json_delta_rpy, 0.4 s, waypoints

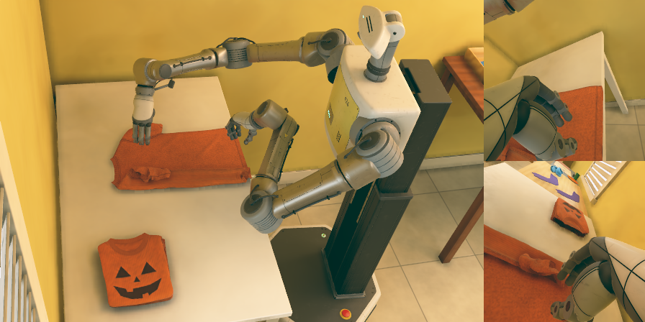R 706 -200 893, 1 5 -100, 18 98 5, 34, tips 14 26 134, 25 76 135, 6 76 135, -11 76 131. L 369 -189 893, 0 -1 -100, -62 78 -1, 26, tips 15 -30 134, 25 -72 135, 7 -72 135, -12 -73 131. Base. Camera 753 1275 2365, -18 -66 -72, -98 14 12

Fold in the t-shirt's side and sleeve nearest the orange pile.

{"right": {"position": {"x": -15.8, "y": 89.2, "z": -15.9}, "rotation": {"roll": 0.2, "pitch": 0.1, "yaw": 4.4}, "thumb": {"thumb_x": -0.8, "thumb_y": 0.6, "thumb_z": -0.7}, "index": {"index_x": 0.0, "index_y": -0.5, "index_z": -0.2}, "middle": {"middle_x": 0.0, "middle_y": 0.0, "middle_z": -0.7}, "ring": {"ring_x": 0.0, "ring_y": 0.4, "ring_z": 0.1}}, "left": {"position": {"x": -7.9, "y": 92.4, "z": -19.9}, "rotation": {"roll": 0.5, "pitch": -0.1, "yaw": 28.4}, "thumb": {"thumb_x": 0.3, "thumb_y": 0.3, "thumb_z": -0.1}, "index": {"index_x": 0.0, "index_y": 0.1, "index_z": 0.0}, "middle": {"middle_x": 0.0, "middle_y": 0.1, "middle_z": 0.0}}, "base": {"forward": -0.1, "left": 0.0, "turn_left": 0.0}}
